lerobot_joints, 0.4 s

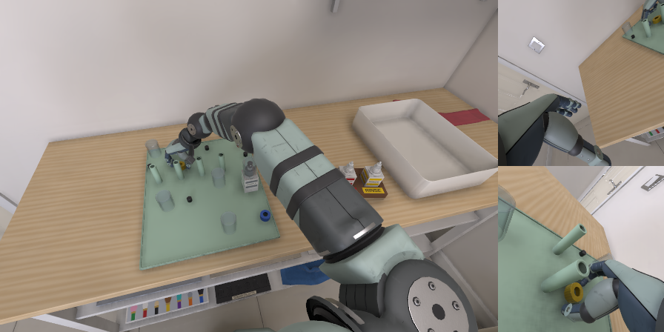R joints 106 1 -4 54 -29 -20 -24, 674 -131 23, 0 0 -100, 76 65 0, 42, tips 12 12 105, 20 66 105, 6 67 105, -8 34 55. L joints 158 -8 -42 124 -39 -5 -15, 457 326 203, 0 0 -100, -100 0 0, 81, tips 13 10 103, 18 -89 104, 3 -89 105, -11 -90 102. Torso joints 667. Base. Head -33 48. Camera 121 -42 598, 55 -36 -75, -54 -84 0
{"right_j1.pos": 106.4, "right_j2.pos": 1.0, "right_j3.pos": -4.0, "right_j4.pos": 54.1, "right_j5.pos": -29.0, "right_j6.pos": -19.8, "right_j7.pos": -23.8, "right_grip.pos": 52, "right_thumb_x.pos": 12.2, "right_thumb_y.pos": 12.1, "right_thumb_z.pos": 104.6, "right_index_x.pos": 20.2, "right_index_y.pos": 66.5, "right_index_z.pos": 105.0, "right_middle_x.pos": 5.5, "right_middle_y.pos": 66.5, "right_middle_z.pos": 104.9, "right_ring_x.pos": -8.2, "right_ring_y.pos": 33.6, "right_ring_z.pos": 55.1, "left_j1.pos": 158.0, "left_j2.pos": -8.0, "left_j3.pos": -42.0, "left_j4.pos": 124.0, "left_j5.pos": -39.0, "left_j6.pos": -5.3, "left_j7.pos": -14.8, "left_grip.pos": 100, "left_thumb_x.pos": 12.6, "left_thumb_y.pos": 10.3, "left_thumb_z.pos": 103.3, "left_index_x.pos": 17.7, "left_index_y.pos": -89.0, "left_index_z.pos": 104.3, "left_middle_x.pos": 3.4, "left_middle_y.pos": -89.5, "left_middle_z.pos": 105.3, "left_ring_x.pos": -10.6, "left_ring_y.pos": -90.1, "left_ring_z.pos": 102.1, "t1.pos": 667.0, "forward.pos": 0.0, "left.pos": 0.0, "turn_left.pos": 0.0, "pan.pos": -32.9, "tilt.pos": 48.4}

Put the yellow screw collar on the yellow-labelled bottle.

{"right_j1.pos": 106.5, "right_j2.pos": 0.9, "right_j3.pos": -4.0, "right_j4.pos": 54.3, "right_j5.pos": -28.6, "right_j6.pos": -19.5, "right_j7.pos": -23.5, "right_grip.pos": 43, "right_thumb_x.pos": 12.1, "right_thumb_y.pos": 17.1, "right_thumb_z.pos": 104.6, "right_index_x.pos": 20.3, "right_index_y.pos": 61.5, "right_index_z.pos": 105.0, "right_middle_x.pos": 5.5, "right_middle_y.pos": 61.5, "right_middle_z.pos": 104.9, "right_ring_x.pos": -8.2, "right_ring_y.pos": 33.6, "right_ring_z.pos": 55.2, "left_j1.pos": 158.1, "left_j2.pos": -8.0, "left_j3.pos": -42.0, "left_j4.pos": 124.0, "left_j5.pos": -39.0, "left_j6.pos": -5.3, "left_j7.pos": -14.9, "left_grip.pos": 100, "left_thumb_x.pos": 12.6, "left_thumb_y.pos": 10.3, "left_thumb_z.pos": 103.3, "left_index_x.pos": 17.8, "left_index_y.pos": -89.0, "left_index_z.pos": 104.3, "left_middle_x.pos": 3.4, "left_middle_y.pos": -89.5, "left_middle_z.pos": 105.3, "left_ring_x.pos": -10.6, "left_ring_y.pos": -90.1, "left_ring_z.pos": 102.1, "t1.pos": 667.1, "forward.pos": -0.1, "left.pos": -0.1, "turn_left.pos": 0.0, "pan.pos": -32.9, "tilt.pos": 48.4}
